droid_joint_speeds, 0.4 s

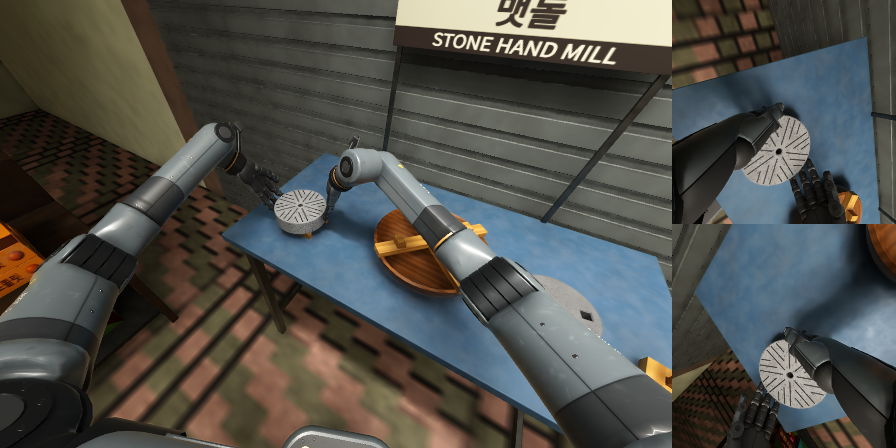R joints 60 10 -34 54 -123 59 -50, 688 172 949, 29 93 -23, 22 -30 -93, 31, tips 57 103 74, 33 143 96, 6 159 93, -23 151 88. L joints 46 50 -26 70 95 -78 97, 694 235 945, 7 -97 -24, -29 -25 93, 32, tips 58 -103 74, 33 -143 96, 6 -160 93, -23 -151 88. Torso joints 618. Base. Camera 128 11 1375, 70 10 -71, 14 -99 0

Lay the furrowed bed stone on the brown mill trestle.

[0.11, -0.12, -0.01, -0.19, 0.00, -0.06, -0.01, 0.80, 0.000, 0.000, 0.000, 0.001, -0.002, 0.001, 0.000, -0.004, 0.005, 0.000, -0.003, 0.003, -0.03, -0.02, -0.03, 0.14, -0.04, 0.06, 0.13, 0.78, 0.000, 0.000, 0.000, 0.000, 0.000, 0.000, 0.000, -0.001, -0.004, 0.000, 0.001, 0.001, -0.001, 0.000, 0.000, 0.000]
